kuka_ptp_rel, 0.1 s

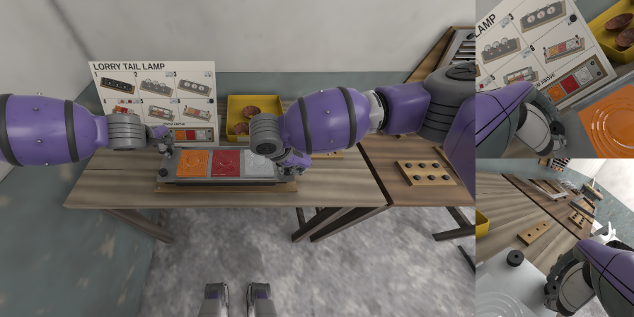R joints 99 29 -112 112 -112 105 -12, 390 -158 60, 1 0 -100, 15 -99 0, 18, tips 15 29 124, 24 62 125, 6 63 124, -10 40 58. L joints 108 58 -124 116 35 -53 89, 467 236 59, -1 0 -100, -100 -9 1, 18, tips 16 -30 124, 24 -63 125, 6 -63 124, -10 -41 58. Torso joints 510. Base. Head 0 54. Camera 110 0 515, 58 0 -81, 0 -100 0

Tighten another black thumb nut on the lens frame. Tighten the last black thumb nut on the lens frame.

R: PTP_REL {A1 0.92, A2 -1.27, A3 -1.12, A4 -3.83, A5 6.02, A6 -1.44, A7 5.06}
R: GRIP(3.7)
L: PTP_REL {A1 2.23, A2 0.45, A3 -3.07, A4 -1.91, A5 4.39, A6 7.73, A7 -10.67}
L: GRIP(3.6)
L: SET_thumb({thumb_x -1.2, thumb_y 0.1, thumb_z -0.1})
